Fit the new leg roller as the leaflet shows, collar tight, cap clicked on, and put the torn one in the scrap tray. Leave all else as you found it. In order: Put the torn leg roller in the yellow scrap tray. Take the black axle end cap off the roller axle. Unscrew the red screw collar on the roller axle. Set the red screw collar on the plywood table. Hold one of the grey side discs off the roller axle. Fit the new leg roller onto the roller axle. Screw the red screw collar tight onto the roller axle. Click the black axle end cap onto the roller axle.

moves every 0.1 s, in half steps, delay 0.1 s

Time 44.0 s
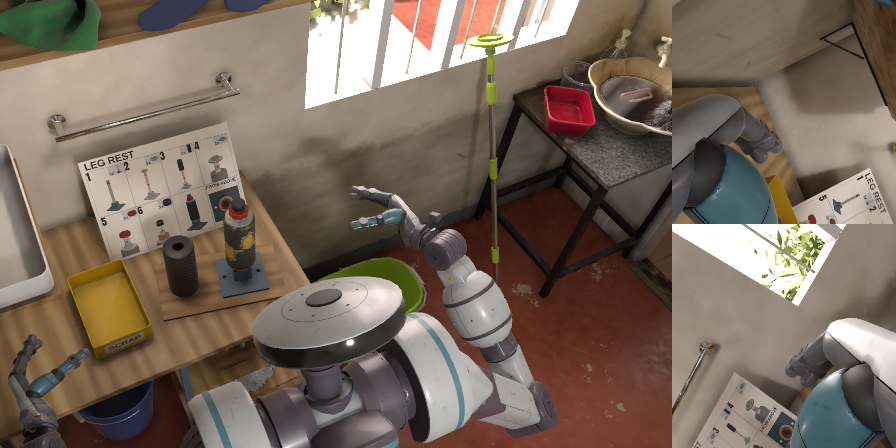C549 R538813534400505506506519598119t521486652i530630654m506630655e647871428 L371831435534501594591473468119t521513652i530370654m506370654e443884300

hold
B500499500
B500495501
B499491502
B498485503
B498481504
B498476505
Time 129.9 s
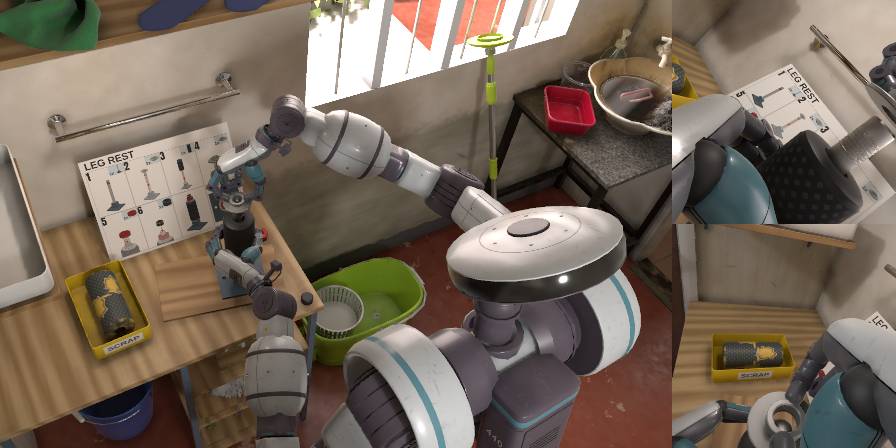C549 R463803526500596471400500499017t525532633i525583635m508556578e595787528 L461834526502516599600500498070t527490653i532400655m507398654e501857363

hold
hold
R498502503
hold
hold
R498500503
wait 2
R499506502
R501512503
R501516503
R498514503
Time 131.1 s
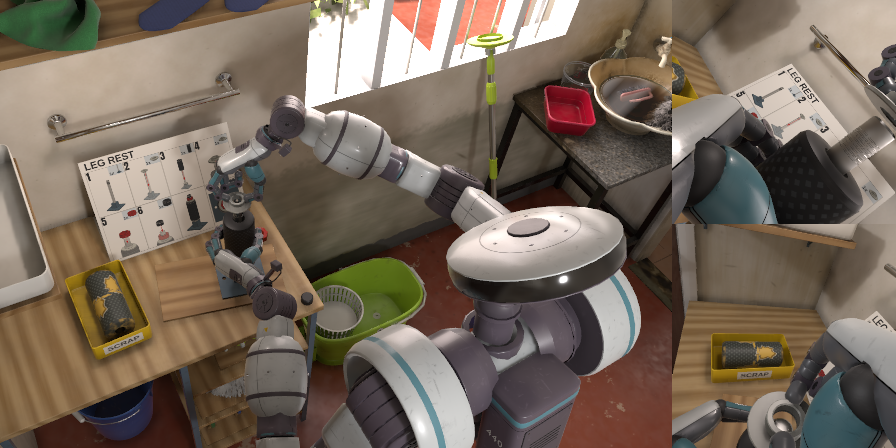C549 R463804526500596471400500499017t525532633i525583635m508556578e595788528 L461834526502516599600500498070t527490653i532400655m507398654e501857363

R498512503
R498512503
R499514502
R499514502
R499514502
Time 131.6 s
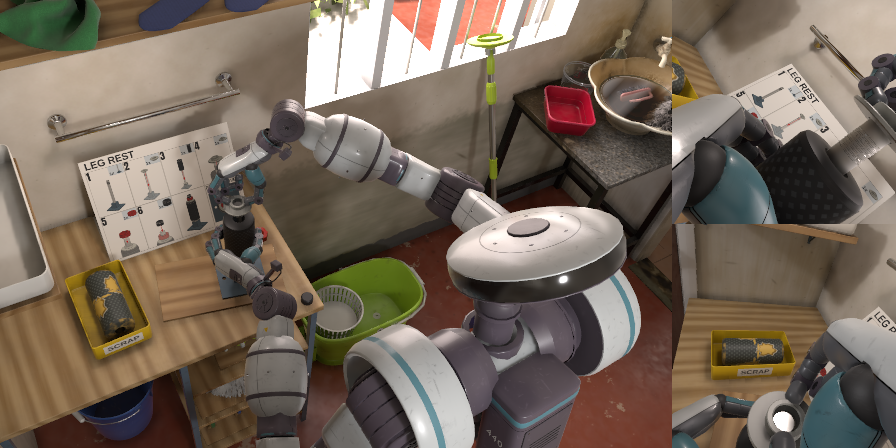C549 R463807526500596471400500499017t525532633i525583635m508556578e595789527 L461834526502516599600500498070t527490653i532400655m507398654e501857363

R498514503
R498516503
R499516502
R499514502t499504498i501493497 L500520500
R499514502t499501499i501495498
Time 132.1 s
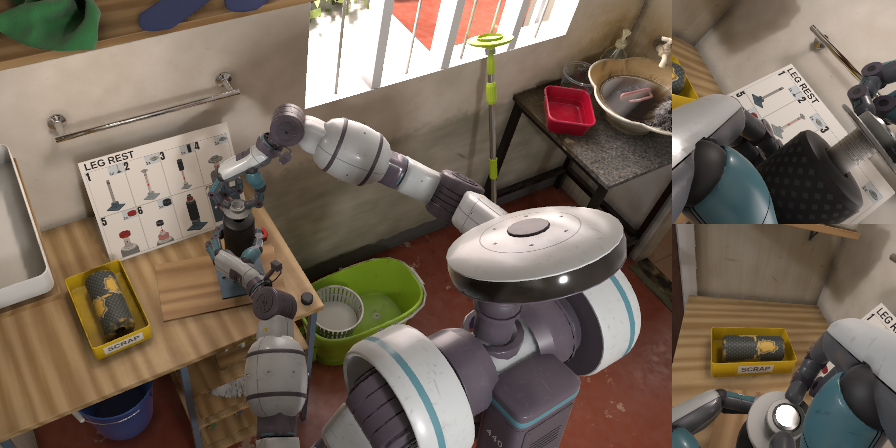C549 R463810526500596471400500499017t525532633i525583635m508556578e596791527 L461834526502516599600500498070t527490653i532400655m507398654e501857363

R498514503m500500501
R498516503
R499514502
R499514502
R499514502
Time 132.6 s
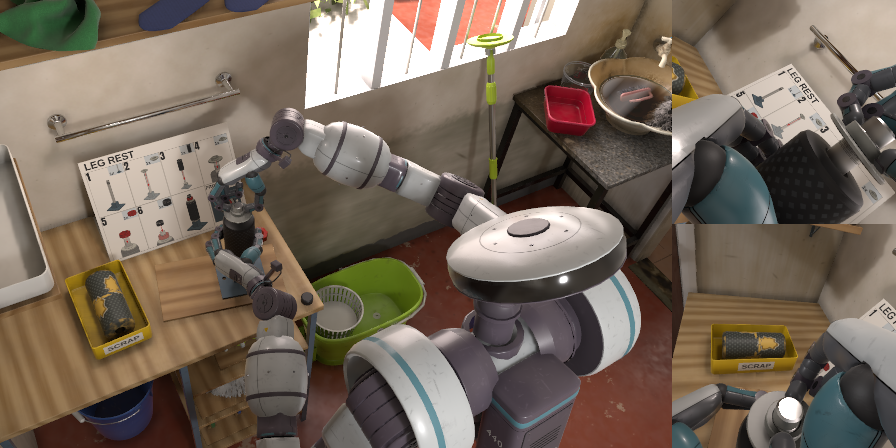C549 R463813526500596471400500499018t525531633i526583635m508556579e596792526 L461835526502516599600500498070t527490653i532400655m507398654e502857363

R498514503
R498514503
R499514502
R499514502
R499514502
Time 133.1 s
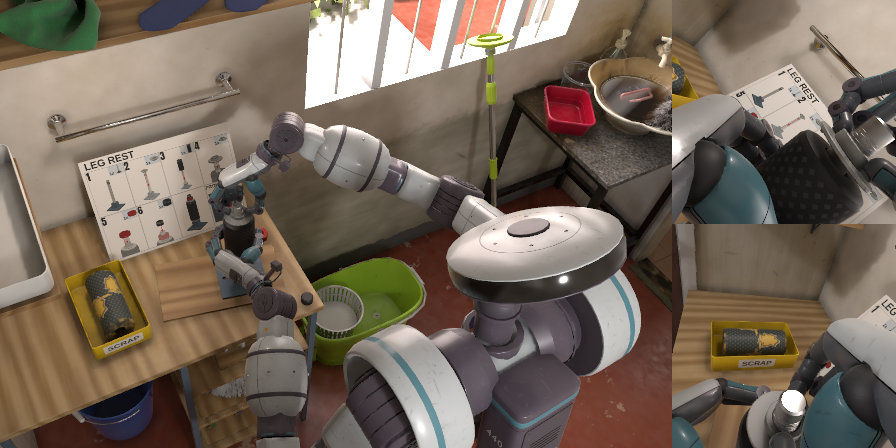C549 R463816526500596471400500499018t524531633i526583635m508556579e596794525 L461835526502516599600500498070t527490653i532400655m507398654e502857363

R498510503
hold
hold
Ri500496499
Rt500501500i500499500
R499500502t500499500i500501500
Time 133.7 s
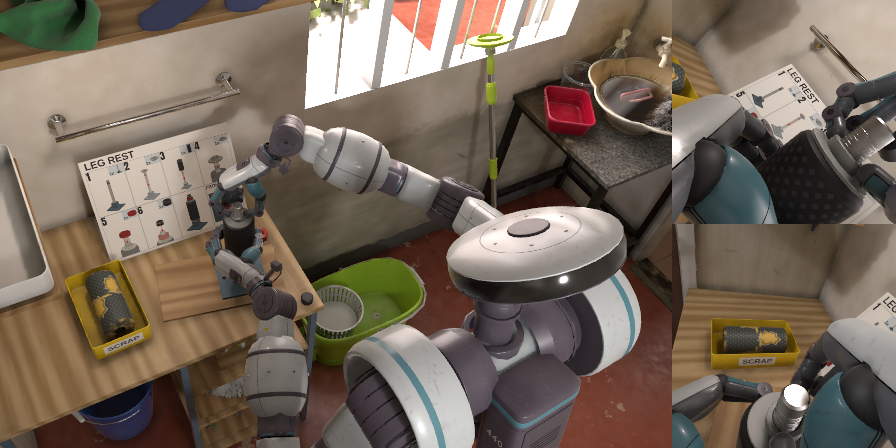C549 R463818526500596471400500499018t525531633i526583635m508556579e596795525 L461835526502516599600500498070t527490653i532400655m507398654e502857363

hold
Rt500498500
Ri500501500
Rt500496500i500503500
Rt500493500i499508499m500499504
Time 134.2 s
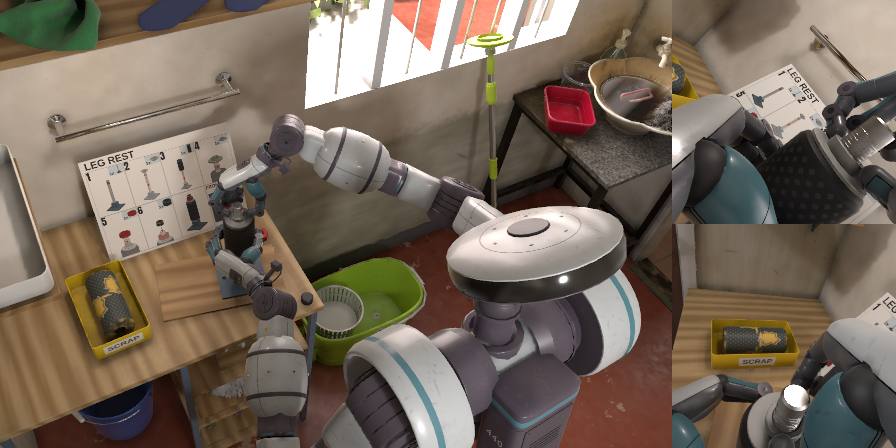C549 R463817526500596471400500499021t525529634i525585636m508556579e597795525 L461835526502516599600500498070t527490653i532400655m507398654e502857363

Rt500495500m500500507
Ri499504500m500500507
Rm500500507
Rt500501500m500499506
R498498503m500499505
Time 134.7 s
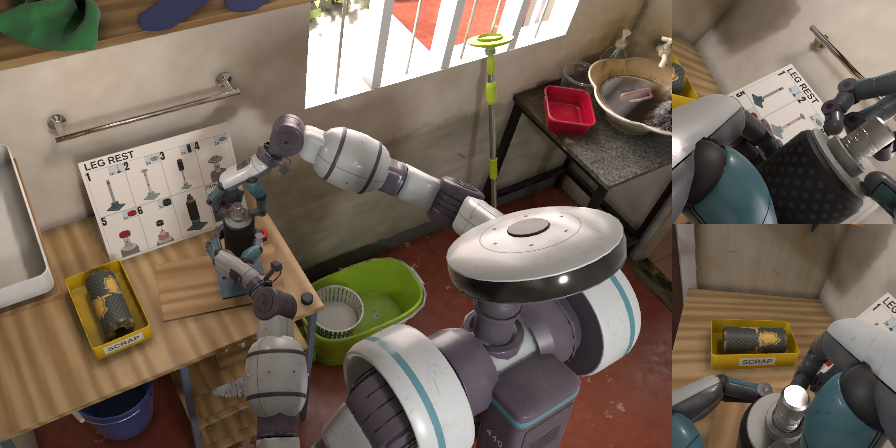C549 R463817526500596471400500499030t525524634i524592635m508556587e597794525 L461835526502516599600500498070t527490653i532400655m507398654e502857363

R498490503m500499503
R499478502m500500502
R497462501e496474509
R499448502e494466513
R498440503e491466513
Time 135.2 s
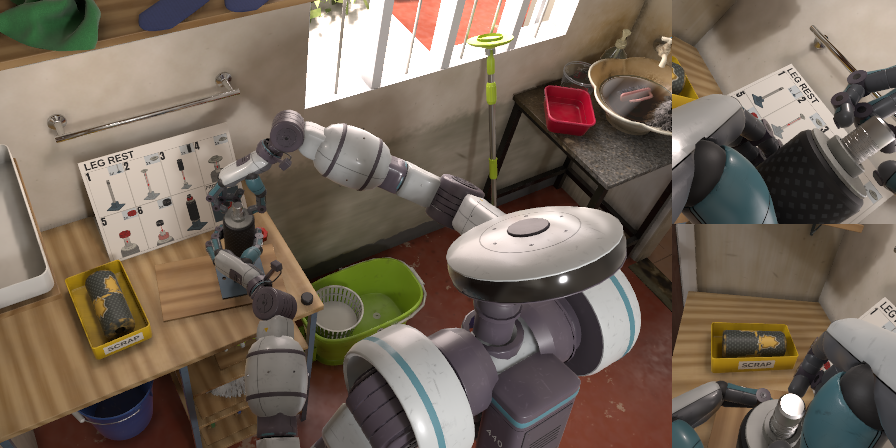C549 R463813526500596471400500499029t525524633i524592635m508554593e596792526 L461835526502516599600500498070t527490653i532400655m507398654e502857363

R499450502
R499468502
L499520502
hold
hold
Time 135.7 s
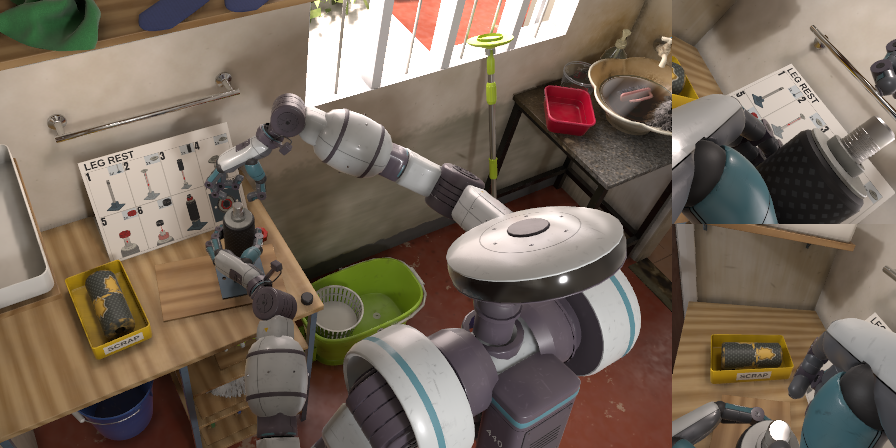C549 R463802526500596471400499499029t525524633i524592635m508555593e595786528 L461835526502516599600500498070t527490653i532400655m507398654e502857363

hold
Rt500499501i500501502m500500501
Rt500494509i500509511m499501514
Rt499481518i502523518m498518542
Rt501470518i504530516m498545557
Rt499469509i505524507m498571545
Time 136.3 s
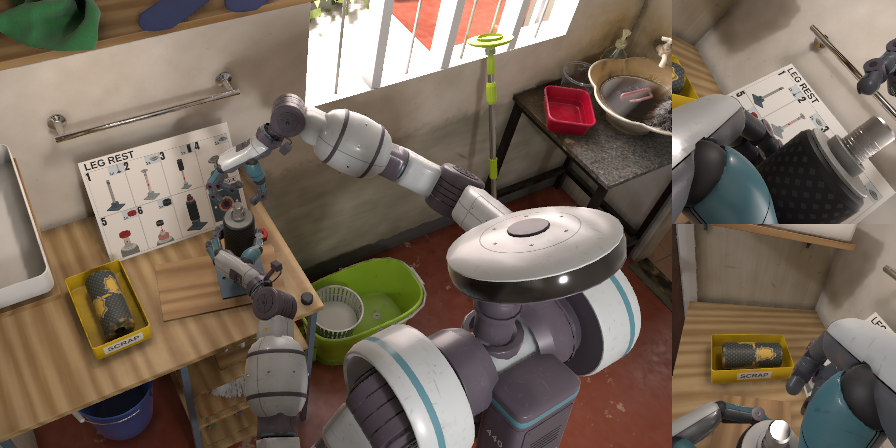C549 R463802526500596471400500499052t524513647i525609651m507560621e595787528 L461835526502516599600500498070t527490653i532400655m507398654e502857363

Rt498481502i504511501m499551522
Rt497492499i502505499m500530503
Rt498497499m500514499
hold
Rm500506500
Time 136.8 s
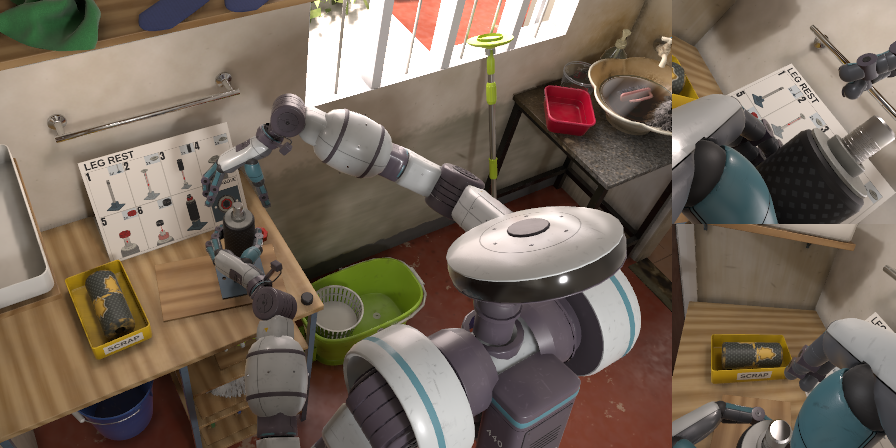C549 R463802526500596471400500499119t522488652i529627654m506627654e595787528 L461835526502516599600500498070t527490653i532400655m507398654e502857363

hold
Rt500499500
hold
hold
hold
R497490512501500498500t500503501i500498500m500497500
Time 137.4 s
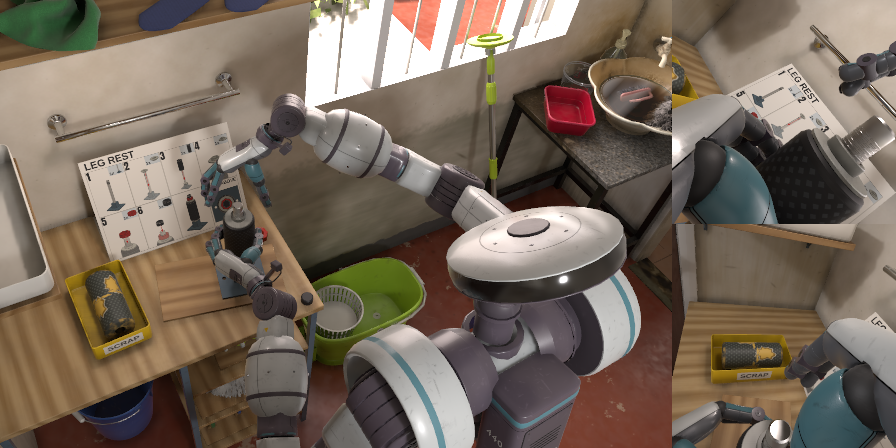C549 R463802526500596471400500499119t522486652i529627654m506630654e595787528 L461835526502516599600500498070t527490653i532400655m507398654e502857363

R497482527503500499500t500506501i500495500m500494500
R497498555504500501500t500509501i500492500m500491500
R496532577507500500500t499510501i501494499m500489500
R498560585508500498500t499511500m500489500
R500574579512500501500t500506500i501496499m500490500
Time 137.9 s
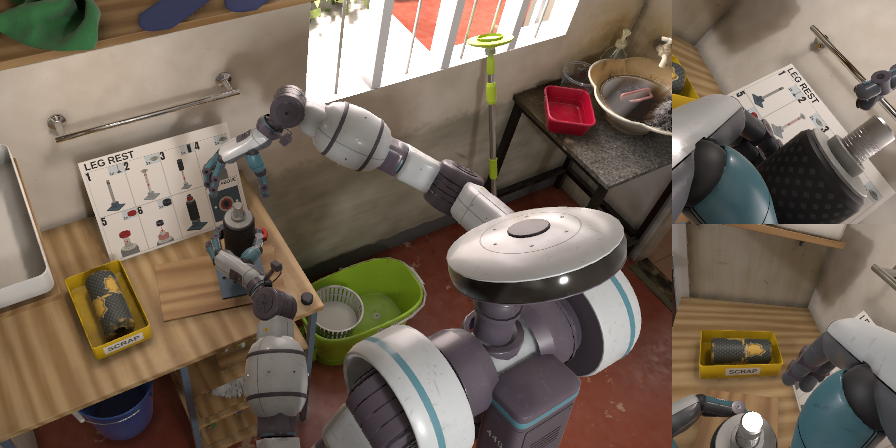C549 R463802536500596474400500499104t522495653i529617656m506621654e593784529 L461835526502516599600500498070t527490653i532400655m507398654e502857363

R506590567513500499500t500504500m500495500
R512598554514500500500t500504500i500497500m500497500 L500520500
R515602542514500500500i500499500e523532494
R518608534516500501500t500512501i499494501m500496500e529536493
R520606528516500501500t500501500i500498500m500499500e528540490
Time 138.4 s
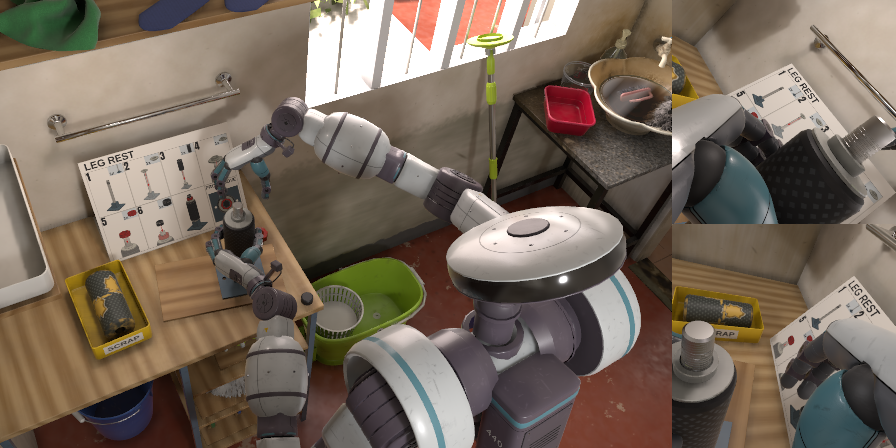C549 R465824551501599483400500498088t521504653i530613655m506612654e595790527 L461835526502516599600500498070t528490653i532400655m507398654e502857363

R521608526514502500500t500505500i500497500m500498500e528544487
R523608527512502501500t500495499i500502499m500501500e525542488
R522608529512500501500
R519602529512500501500
R514594529510500499500
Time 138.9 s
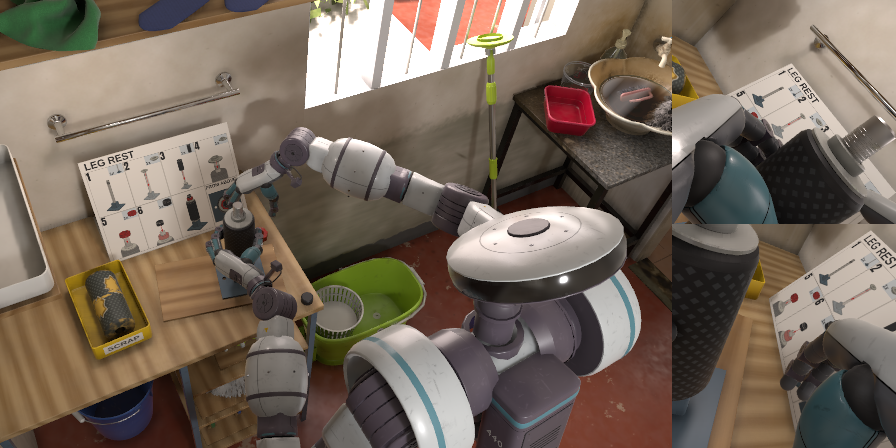C549 R471851559500600495400500499084t521506653i530611655m506610654e601799524 L461835526502516599600500498070t528490653i532400655m507398654e502857363

R510580521
R504562512504500501500
R501536506
hold
hold
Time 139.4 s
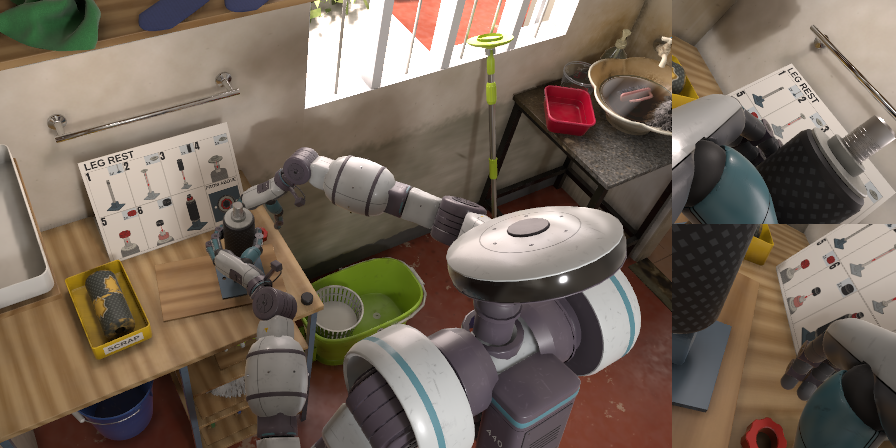C549 R473868563500600500400500499086t521505653i530611654m506611654e601806520 L461835526502516599600500498070t528490653i532400655m507398654e502857363

hold
hold
hold
R499520502t500503500i500498500m500498500
R499536502t500506500i500495500m500495500
R500546500t500506500i500494500
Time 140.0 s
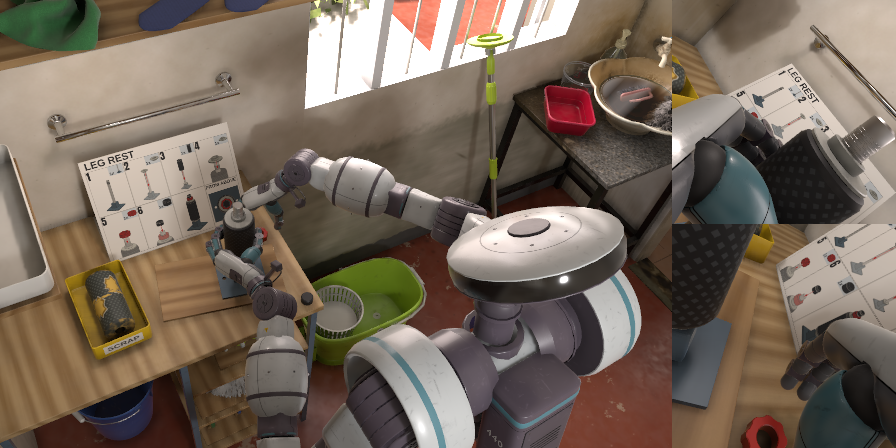C549 R473870563500600500400500499084t521506653i530610654m506610654e601806520 L461835526502516599600500498070t528490653i532400655m507398654e502857363

R499542502t500506500i500495500m500495500
R500536500t500505500i500495500m500495500
R500528500t500505500i500495500m500495500
R499514502t500504500i500495500m500495500
Rt500504500i500495500m500495500
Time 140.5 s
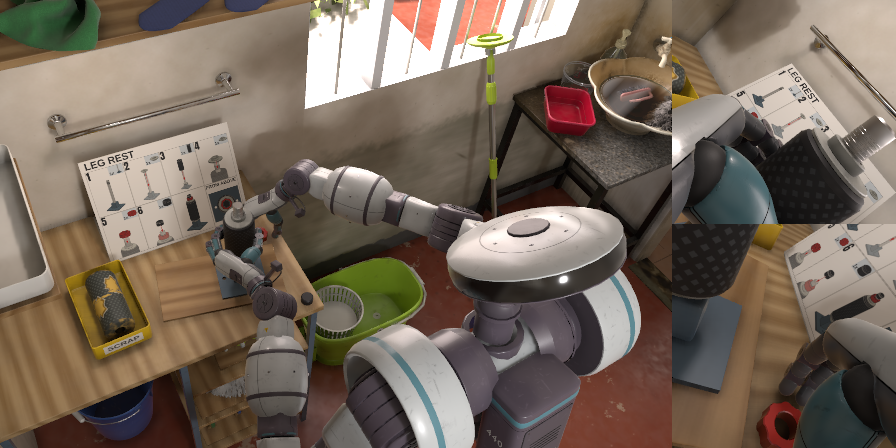C549 R473878563500600500400500499067t521514653i530602654m506602654e599809517 L461835526502516599600500498070t528490653i532400655m507398654e502857363

Rt500504500i500495500m500495500
R499504502t500504500i500495500m500495500
Rt500504500i500495500m500495500
Rt500504500i500495500m500495500
Rt500504500i500495500m500495500
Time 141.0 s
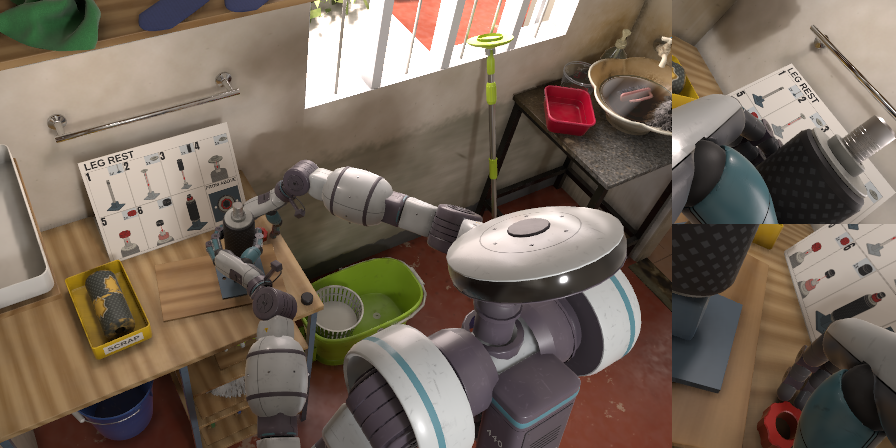C549 R473879563500600500400500499054t522520653i530595655m506594655e599809517 L461835526502516599600500498070t528490653i532400655m507398654e502857363

Rt500504500i500495500m500495500
Rt500504500i500495500m500495500
Rt500504500i500495500m500495500
Rt500504500i500495500m500495500
Rt500499500i501500500m500499500
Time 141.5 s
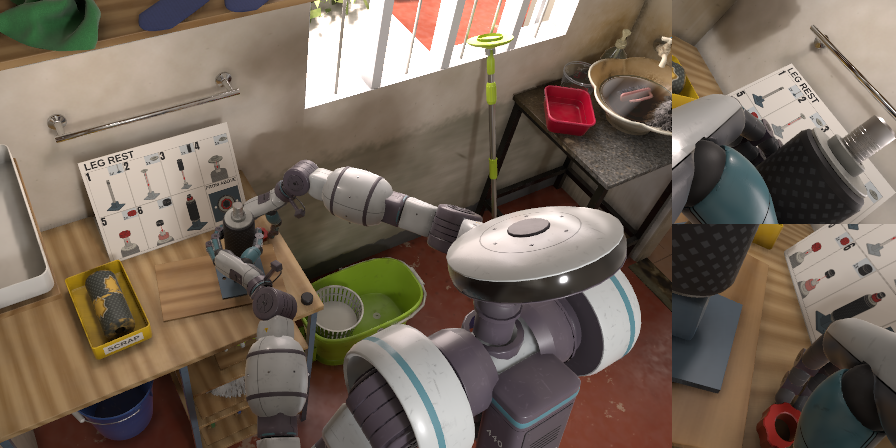C549 R473879563500600500400500499042t522524653i530587655m506587655e599809517 L461835526502516599600500498070t528490653i532400655m507398654e502857363

Rt501513498i500493498m500496498
Rt502527494i500484496m500492497
Rt503538489i499477493m500488496
hold
R499500502t503537489i499476493m501486496
R499486502e505490511
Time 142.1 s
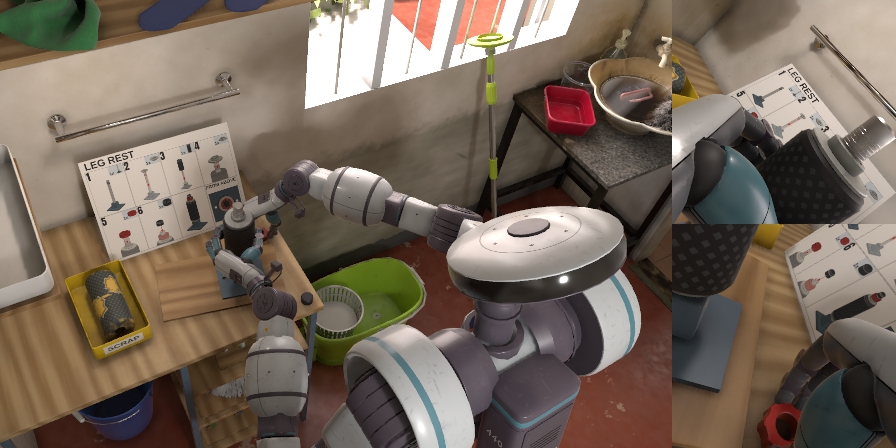C549 R473879563500600500400500499038t521528653i530586654m505586654e599809517 L461835526502516599600500498070t528490653i532400655m507398654e502857363

R499470502
R496448502
R494434498
R489416495
R483406489
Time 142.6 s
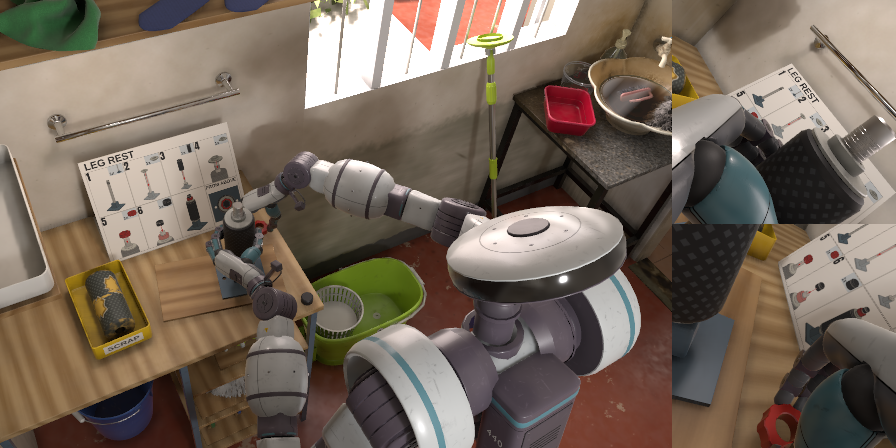C549 R473869563500600501400500499038t521527653i530585654m506586655e601806520 L461835526502516599600500498070t528490653i532400655m507398654e502857363

R473398482
R468400479e485456519
R466400479e479452517
R467402480e477454516
R470402477e477458513
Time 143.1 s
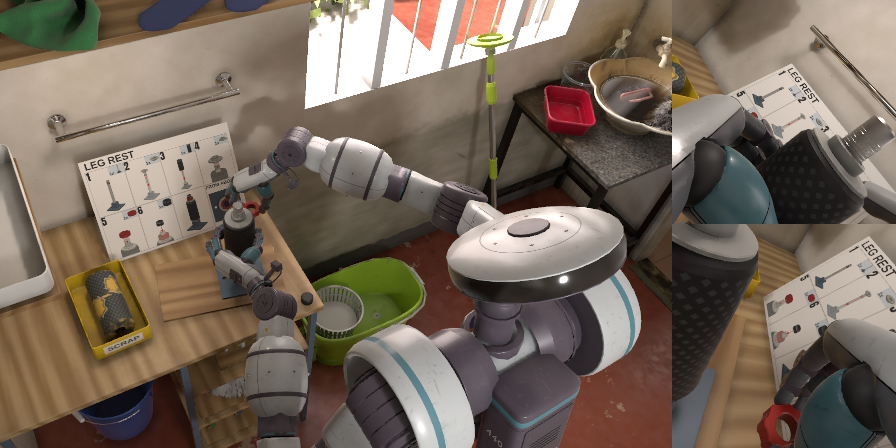C549 R467843559500600501400500499038t521527653i530585654m506586655e599796525 L461835526502516599600500498070t528490653i532400655m507398654e502857363

R473402475e478458514 L500522500
R478398471
R482402466
R489404459 L499520502
R496410449
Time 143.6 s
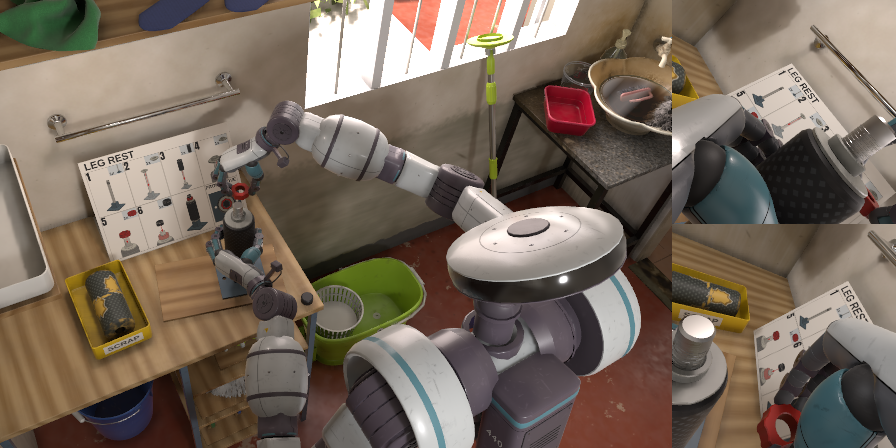C549 R461818551500600501400500499038t521527653i530585654m506586655e595786528 L461835526502516599600500498070t528490653i532400655m507398654e502857363

R505418436
R509432426e509478511
R511454423
R509476426
R501500441
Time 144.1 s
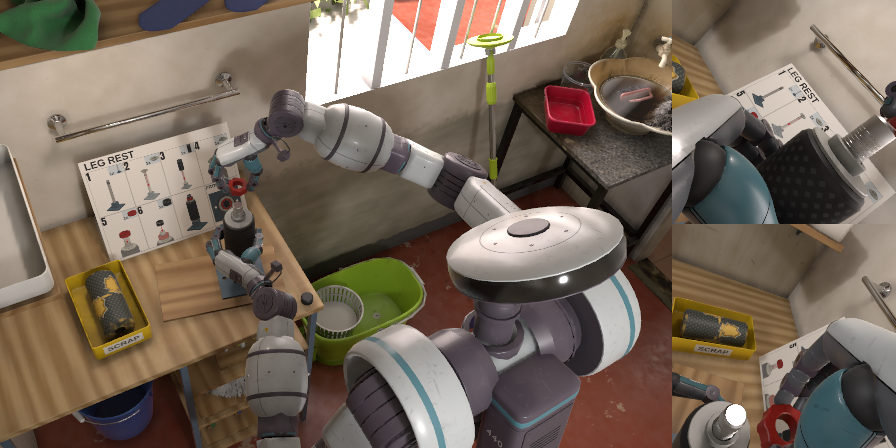C549 R463798534499600501400499499038t521527653i530585654m506586655e596780531 L461835526502516599600500498070t528490653i532400655m507398654e502857363

R497508462
R495510482
hold
hold
Rt505537488
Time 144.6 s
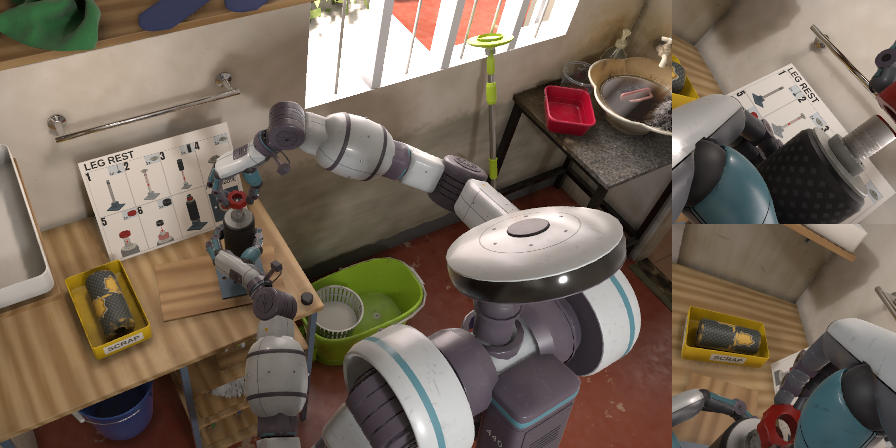C549 R463798525500600501400500499038t521527653i530585654m506586655e596782530 L461835526502516599600500498070t528490653i532400655m507398654e502857363

R499502502
R499504502
R501508503
R499512504
R498514503
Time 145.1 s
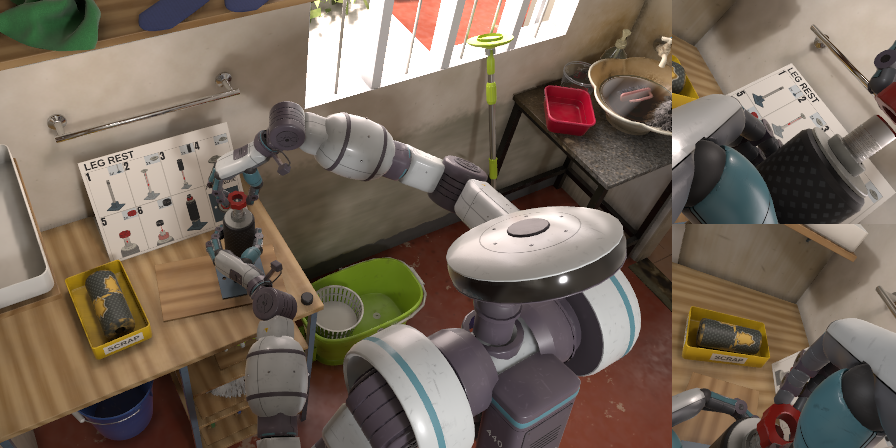C549 R463799525500600500400500499038t522527653i530585654m506586655e596782530 L461835526502516599600500498070t528490653i532400655m507398654e502857363

R498514503
R499514502
R499514502
R499514502
R498514503
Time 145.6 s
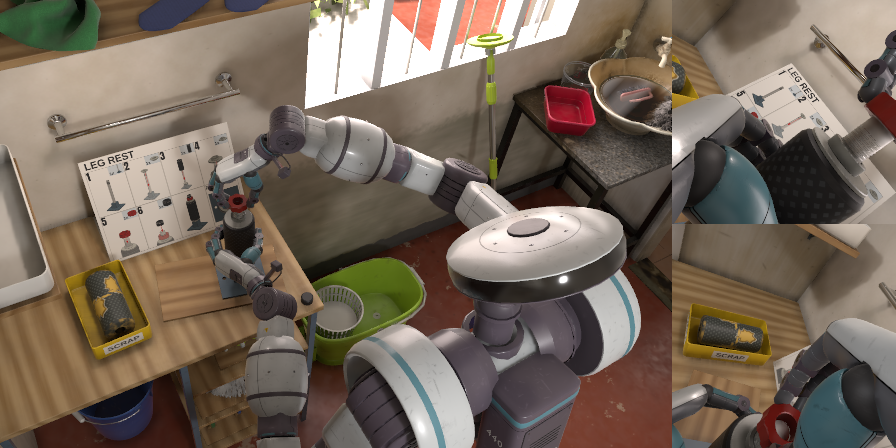C549 R463802525500600500400500499038t522527653i530585654m506586655e596784530 L461835526502516599600500498070t528490653i532400655m507398654e502857363

R498514503
R496514502
R499514502
R499512502
R498512503
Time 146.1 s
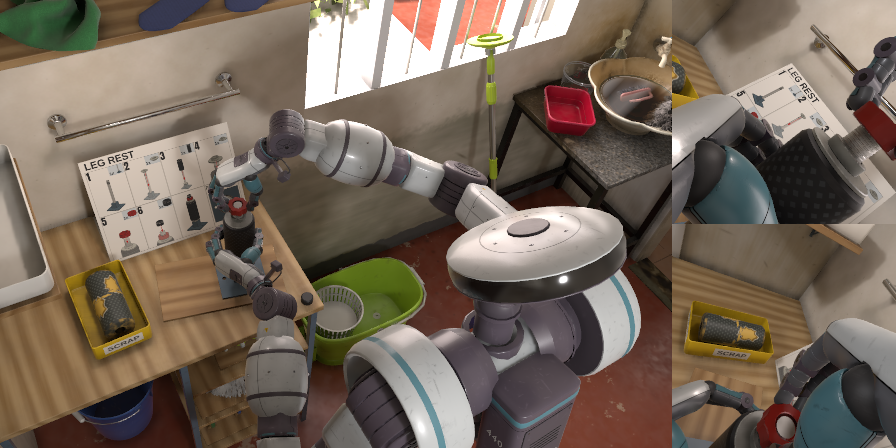C549 R463805525500600500400500499038t522527653i530585654m506586655e597785529 L461835526502516599600500498070t528490653i532400655m507398654e502857363

R498512503t502536488
R498514503
R498512503
R498508503
hold
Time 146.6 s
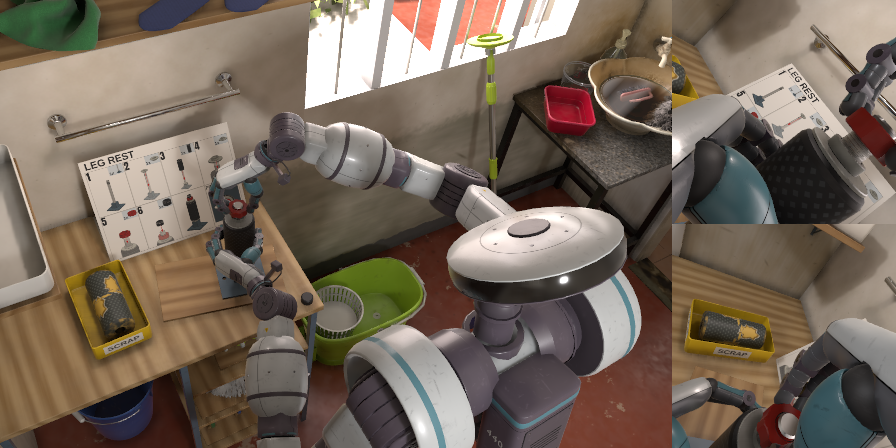C549 R463807525500600500400500499038t522527653i530585654m506586655e597786529 L461835526502516599600500498070t528490653i532400655m507398654e502857363

hold
R498508503498516499500
R497508505498530499500
R497508505500536500500
R497508505500536500500
R497508505501536498500e497500498
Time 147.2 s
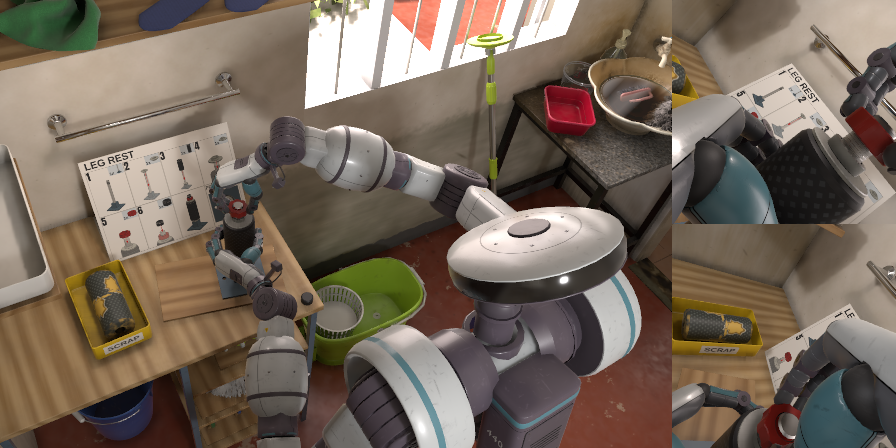C549 R463807525500600500401500515038t521527653i530585654m506586655e597787529 L461835526502516599600500498070t528490653i532400655m507398654e502857363

R497508505501536498500e492498497
R497508505501534498500e491500496
R497508505498534499500e489506495
R497508505498534499500
R497508505500536500500
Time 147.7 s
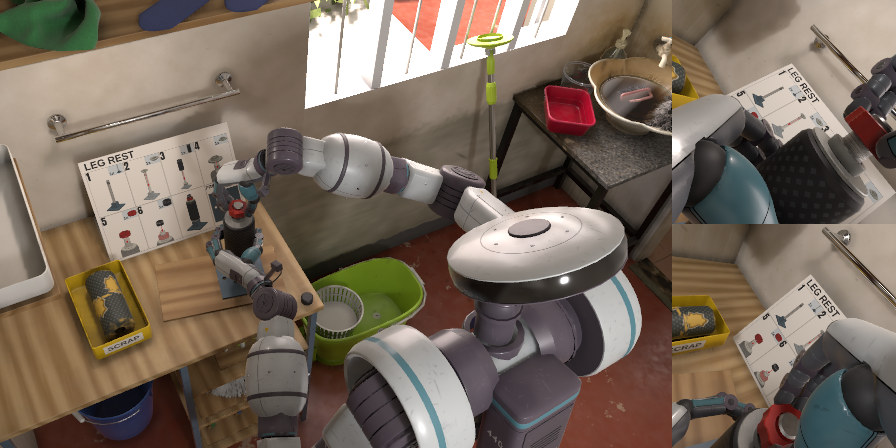C549 R463807525500600500410500543038t521527653i530585654m506586655e595787528 L461835526502516599600500498070t528490653i532400655m507398654e502857363

R497508505501542498500
R497508505501546498500
R497508505501532498500
R498508503
hold
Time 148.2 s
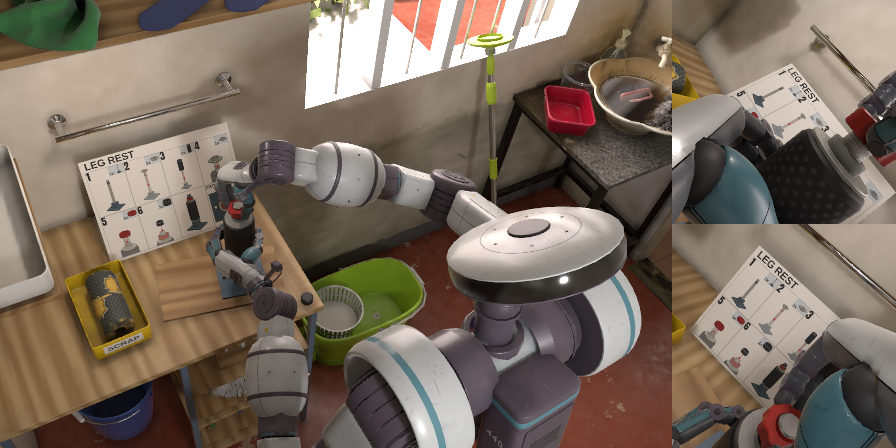C549 R463807525499600500429499570038t521527653i530585654m506586655e590789526 L461835526502516599600500498070t528490653i532400655m507398654e502857363

hold
R498502503500500500500
Rt505537489
hold
hold
R498504503t503523494i500486496m500492497
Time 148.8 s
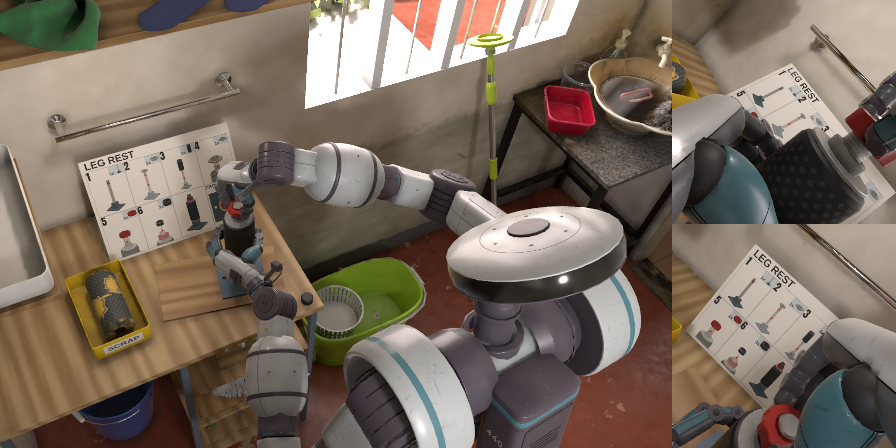C549 R463806525499600501429499571038t521527653i530585654m506586655e590789525 L461835526502516599600500498070t528490653i532400655m507398654e502857363

R498506503498500499500t500504500i500498500m500499500
R498508503t500499500i500501500m500501500
L498522499
Rt500500499i500501500m500501500
Ri500501500m500501500
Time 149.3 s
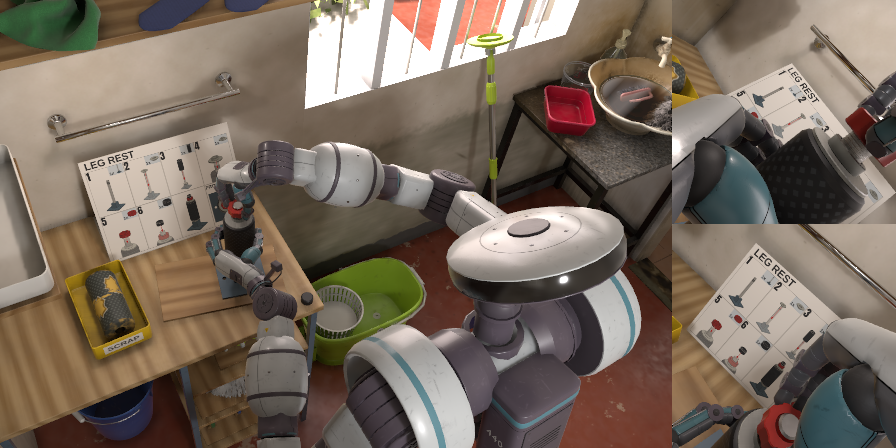C549 R462807525499600500429500571042t521524653i530586655m506587655e590789525 L461835526502516599600500498070t528490653i532400655m507398654e502857363

Rt500497500i500504500m500504500
Rt500494501i500509500m500508500
Rt500491501i500511500m500510500
Rt500494500i500509500m500509500
hold
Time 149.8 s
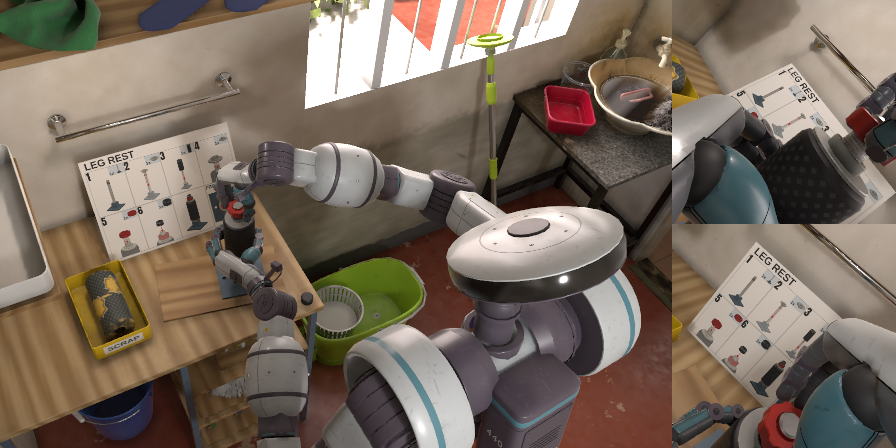C549 R463807525500600500429500571059t521517653i530596655m506596655e590789525 L461835526502516599600500498070t528490653i532400655m507398654e502857363

Rt501500500m500502500
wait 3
R496502502
R494500506
R491500513
R487502520
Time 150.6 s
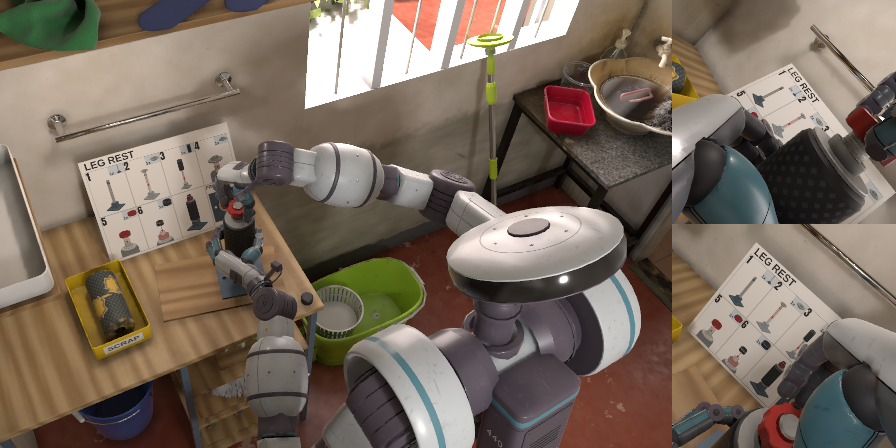C549 R462807525499600500429500571063t521516653i530599655m506600655e590789525 L461835526502516599600500498070t528490653i532400655m507398654e502857363

R486502522
R481502514500498500500
R468502500500492500500t499505500
R455504492500484500500t499509500
R446502495500482500500t501513500
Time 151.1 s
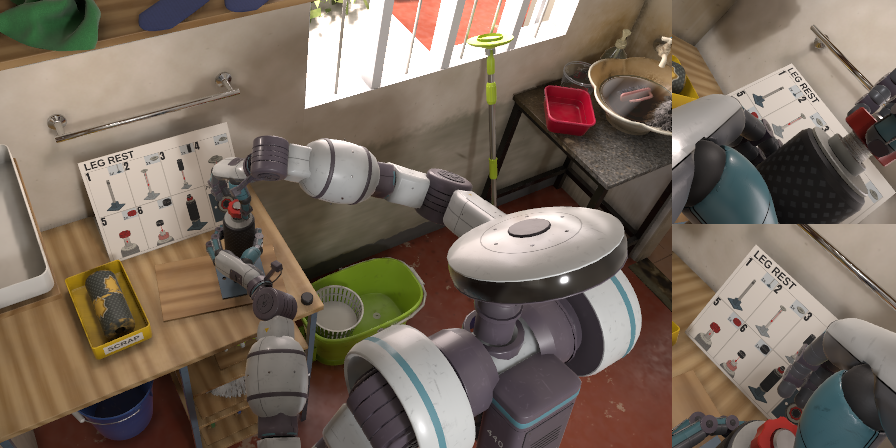C549 R459807528500600500428500569072t520507653i530599655m506600655e587787525 L461835526502516599600500498070t528489653i532400655m507398654e502857363

R447502510502482501500t501516500
R455502528502480501500t499517499
R469504539502480501500t497514499
R484504545499480502500t496508499e503486507
R498504542499480502500t496501500e515490513
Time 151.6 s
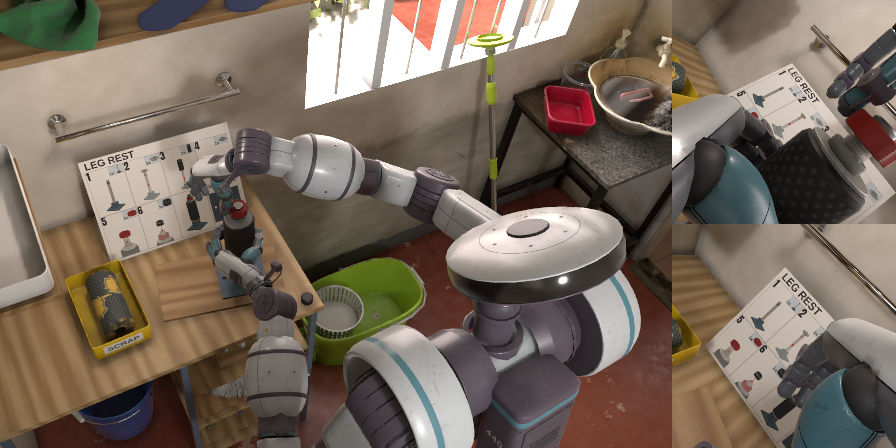C549 R447807530501600501417500556056t524523653i530599655m506600655e580784522 L461835526502516599600500498070t528490653i532400655m507398654e502857363

R513502535499480502500t499494501e526496515
R525504527499482502500t500492501
R534502513499482502500
R539502500499482502500t501494500
R538504482500480500500t501492500
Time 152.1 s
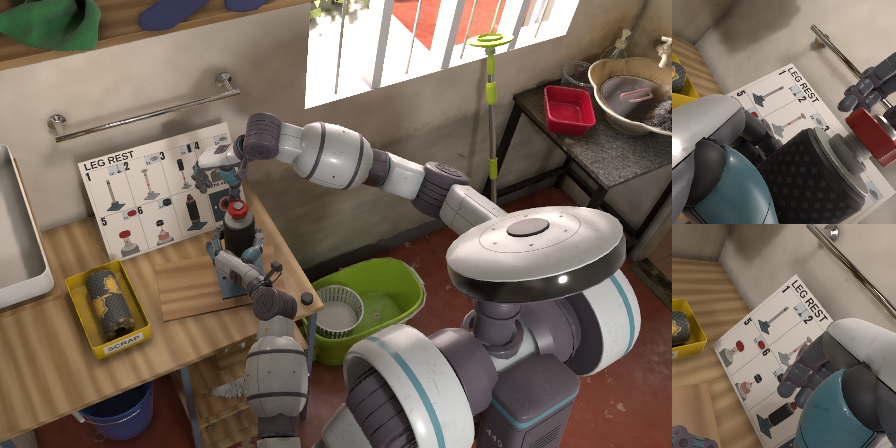C549 R451807537500600500409500542057t521522653i530599655m506600655e586783526 L461835526502516599600500498070t529490653i532400655m507398654e502857363

R532506466500480500500t502491500
R520504453498482499500t503492500
R507504447498482499500t506494500
R489502445498482499500t508498500
R474504449498482499500t509502501
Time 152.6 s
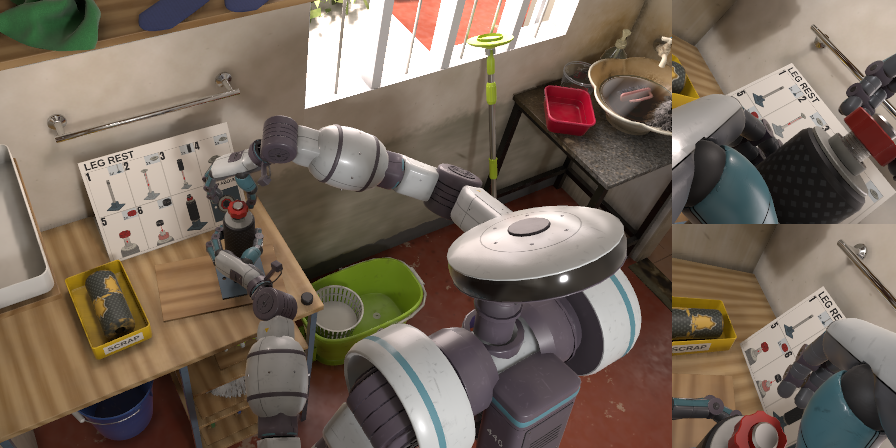C549 R459807530500600501403499525068t516511653i530599655m506600655e594787528 L461835526502516599600500498070t529489653i532400655m507398654e502857362

R460504456498482499500t508507501
R451504472498482499500t505511501e460488488
R449504490500482500500t502513500
R452502506500482500500t498512500
R459504521499480502500t496510500
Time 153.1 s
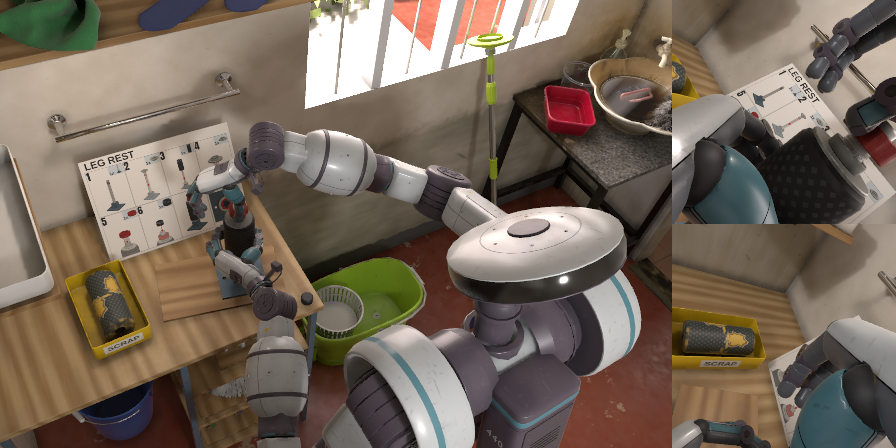C549 R451807520500600500400500509067t528512654i530599655m506600655e586785525 L461835526502516599600500498070t529490653i532400655m507398654e502857363

R472504534499484502500t494506500
R487504544
R503502545500498500500t496499500
R517504543t497496500
R528504533t498494500
